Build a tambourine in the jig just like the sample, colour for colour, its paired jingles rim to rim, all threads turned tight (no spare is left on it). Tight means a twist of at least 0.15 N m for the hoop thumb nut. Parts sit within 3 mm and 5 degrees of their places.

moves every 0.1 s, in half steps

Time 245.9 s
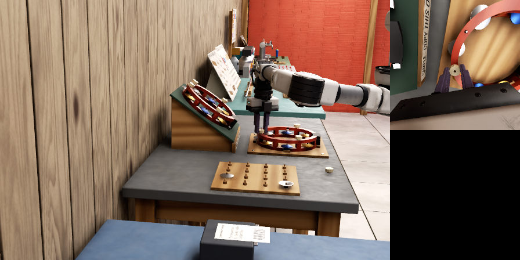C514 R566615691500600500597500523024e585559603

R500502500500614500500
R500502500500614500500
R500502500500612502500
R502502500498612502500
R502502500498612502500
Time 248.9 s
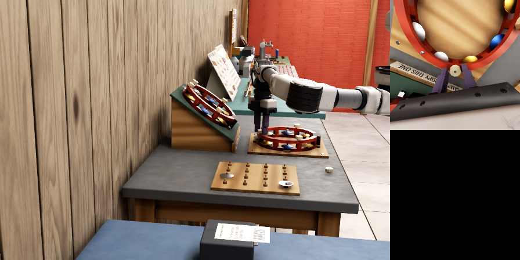C514 R566616691500600500563500422032e584564603

R500500500502388500500
R500500500502388500500
R500500500500388498500
R500500500500388498500
R500500500502388500500
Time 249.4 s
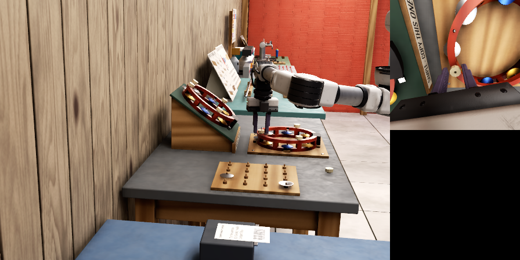C514 R566616691500600500599500515032e584560603

R500498500502388500500e504486498
R500500500500386500500
R500500500500386498500
R500500500502388500500
R500500500502388500500
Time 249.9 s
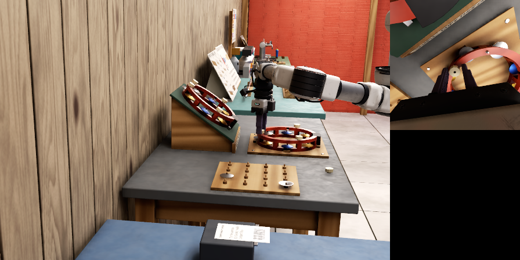C514 R566615691500600500536500593032e585555603

R500500500500388498500
R500500500500388498500e504480502
R500498500500388500500
R502500500502388500500
R500500500502386500500
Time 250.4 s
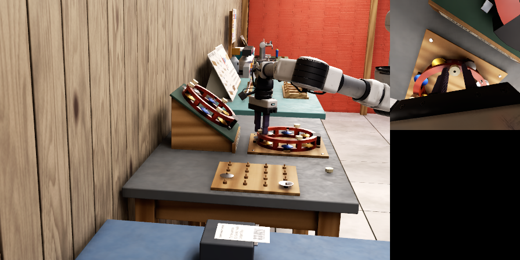C514 R566615691500600500437500578032e587548604

R500500500500386498500
R500498502500396498500e505476508
R500498502500434500500
R500500500
hold
